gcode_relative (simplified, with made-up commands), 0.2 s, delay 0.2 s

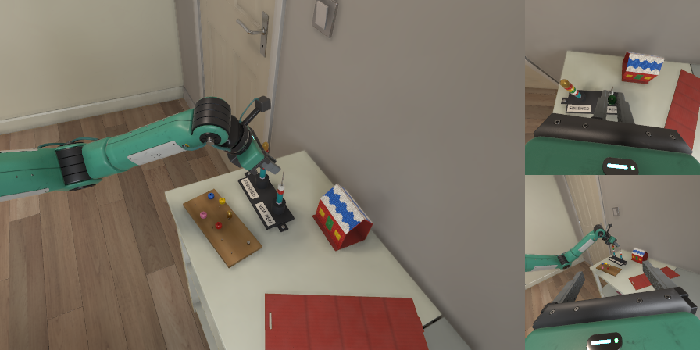R 447 -105 382, 45 88 -17, 89 -45 4, 110. L 742 412 188, 66 9 -74, 14 -99 0, 17. Base. Camera 557 -127 737, 20 67 -72, 97 -22 7

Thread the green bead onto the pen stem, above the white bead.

T2 G91 G1 X12.5 Y2.5 Z-4.2 A0.0 B0.0 C0.0 S0.0
